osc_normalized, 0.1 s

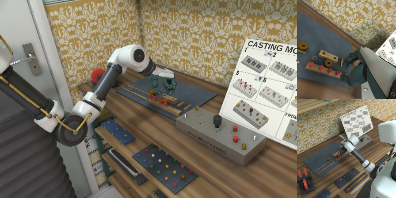R 537 -327 87, 7 -4 -100, 94 -33 8, 22, tips 15 28 124, 23 65 126, 7 66 126, -10 40 66, -21 39 60. Base. Camera -99 -854 522, 63 61 -48, 65 -75 -10

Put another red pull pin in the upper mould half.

[0.002, 0.009, -0.039, -0.045, -0.018, 0.001, 0.54, 0.000, 0.000, 0.000, 0.000, 0.000, 0.000, 0.000, 0.000, 0.000, 0.000, 0.000, 0.000, 0.000, 0.000, 0.000, 0.000, 0.000, 0.000]
